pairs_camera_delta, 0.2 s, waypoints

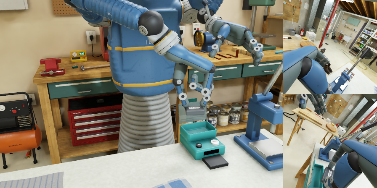R 192 25 880, 6 95 29, 100 -4 -9, 19, tips 26 43 198, 28 105 200, 11 72 101, -18 69 90. L 399 -170 1046, -21 83 -51, -96 -9 25, 154, tips 26 17 196, 37 -167 199, 7 -168 200, -22 -169 194. Camera 537, -3 -93 -36

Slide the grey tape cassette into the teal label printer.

R: position x=+23 y=+21 z=+28 rotation rx=+4.5 ry=-17.5 rz=-3.5 grip=-16 thumb thumb_x=+1 thumb_y=+13 thumb_z=-3 index index_x=+2 index_y=-13 index_z=-3 middle middle_x=+0 middle_y=-1 middle_z=+0 ring ring_x=+0 ring_y=-1 ring_z=+0 | L: position x=+1 y=+0 z=+0 rotation rx=-0.1 ry=+0.1 rz=+0.0
